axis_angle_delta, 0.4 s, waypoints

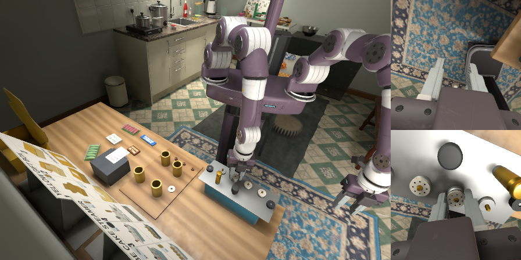R 396 -10 103, 0 0 -100, 16 -99 0, 28. L 469 343 172, 0 0 -100, -12 -99 0, 38. Base. Camera 928 -77 746, -75 -16 -64, -26 96 6

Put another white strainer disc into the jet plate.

right position: 0.0 0.0 -0.5; rotation: -0.16 -0.97 0.19 0.1; gripper: 1.7
left position: 0.0 0.0 0.0; rotation: 0.98 0.20 0.05 0.1
base: 0.0 0.0 0.0
